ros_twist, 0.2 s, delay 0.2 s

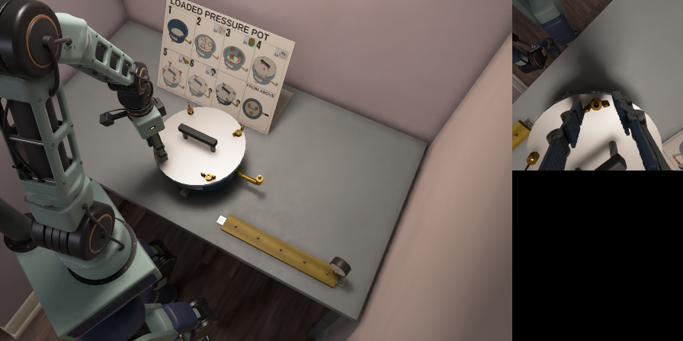R 270 202 147, 0 0 -100, 8 100 0, 49. Camera 124 -408 1072, 30 37 -88, 78 -62 0

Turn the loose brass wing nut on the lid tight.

twist: {linear: {x: 0.065, y: -0.011, z: 0.029}, angular: {x: 0.00, y: 0.00, z: 0.00}}
gripper: {position: 0.049}
